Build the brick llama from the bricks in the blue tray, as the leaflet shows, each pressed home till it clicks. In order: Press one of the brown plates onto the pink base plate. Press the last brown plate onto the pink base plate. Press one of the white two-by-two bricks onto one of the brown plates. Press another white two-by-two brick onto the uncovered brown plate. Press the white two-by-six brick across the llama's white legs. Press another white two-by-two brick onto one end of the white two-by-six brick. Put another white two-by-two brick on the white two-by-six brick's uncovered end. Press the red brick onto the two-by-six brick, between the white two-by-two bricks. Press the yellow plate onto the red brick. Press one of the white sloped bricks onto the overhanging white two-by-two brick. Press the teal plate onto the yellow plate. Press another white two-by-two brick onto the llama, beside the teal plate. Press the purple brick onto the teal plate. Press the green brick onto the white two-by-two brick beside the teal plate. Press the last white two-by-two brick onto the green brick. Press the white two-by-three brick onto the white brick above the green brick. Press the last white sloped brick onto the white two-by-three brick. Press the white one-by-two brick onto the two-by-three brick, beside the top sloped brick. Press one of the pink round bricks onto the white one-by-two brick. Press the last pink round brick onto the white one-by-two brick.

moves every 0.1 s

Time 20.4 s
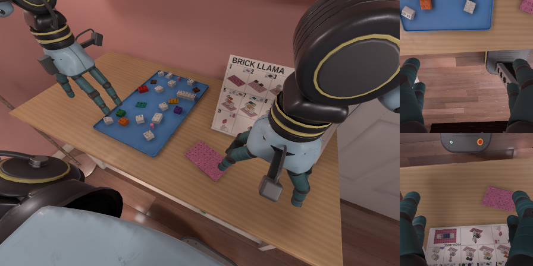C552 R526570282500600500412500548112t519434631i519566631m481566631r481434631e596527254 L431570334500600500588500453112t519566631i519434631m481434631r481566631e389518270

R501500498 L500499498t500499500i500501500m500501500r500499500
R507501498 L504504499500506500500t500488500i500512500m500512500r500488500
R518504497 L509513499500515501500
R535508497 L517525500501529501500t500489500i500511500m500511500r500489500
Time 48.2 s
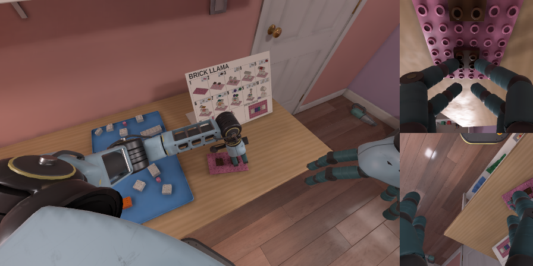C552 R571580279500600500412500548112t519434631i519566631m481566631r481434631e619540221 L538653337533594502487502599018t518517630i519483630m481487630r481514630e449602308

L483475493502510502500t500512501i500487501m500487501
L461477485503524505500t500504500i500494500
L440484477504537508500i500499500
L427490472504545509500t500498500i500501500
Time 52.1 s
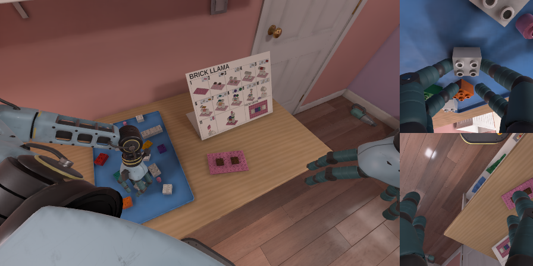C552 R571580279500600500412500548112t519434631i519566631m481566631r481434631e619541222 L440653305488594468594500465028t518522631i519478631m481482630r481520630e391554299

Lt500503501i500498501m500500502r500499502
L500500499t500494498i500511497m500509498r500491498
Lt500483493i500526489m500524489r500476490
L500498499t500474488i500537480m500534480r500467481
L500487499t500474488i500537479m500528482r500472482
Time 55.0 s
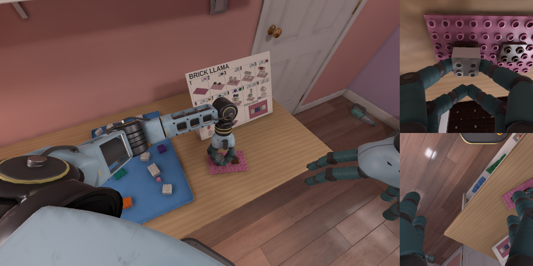C552 R571580279500600500412500548112t519434631i519566631m481566631r481434631e619540221 L520649331502594466599502512024t518520630i519479631m481496625r481506626e449593316

L501506498
L500504498
L499502498
L498501498
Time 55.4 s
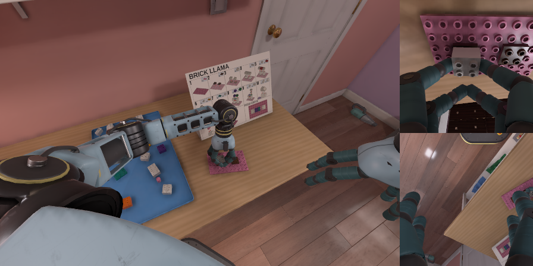C552 R571580279500600500412500548112t519434631i519566631m481566631r481434631e619540221 L520650331502594467599502512024t518520630i519479631m481496625r481506626e450593316

hold
L500501498
L499501498
L498502498
L498504498
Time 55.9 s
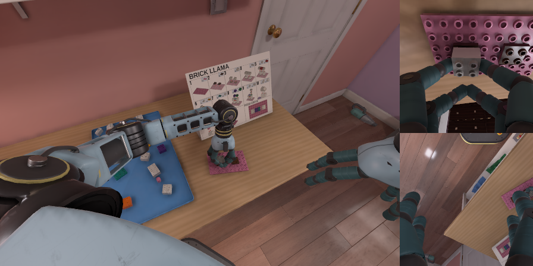C552 R571580279500600500412500548112t519434631i519566631m481566631r481434631e619541221 L520650331502594467599502512024t518520630i519479631m481496625r481506626e450594316

L499507498
L499510498
L499512497
L499512497
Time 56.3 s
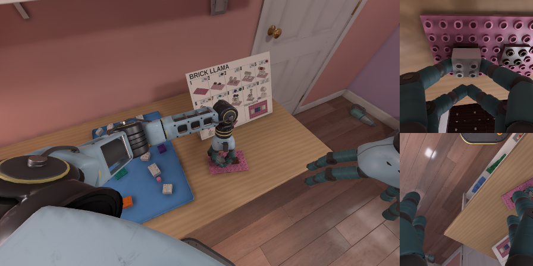C552 R571580279500600500412500548112t519434631i519566631m481566631r481434631e619541222 L520651331503595468599502512024t518520630i519479630m481496625r481506626e450594317

hold
hold
L499505498
L500494500
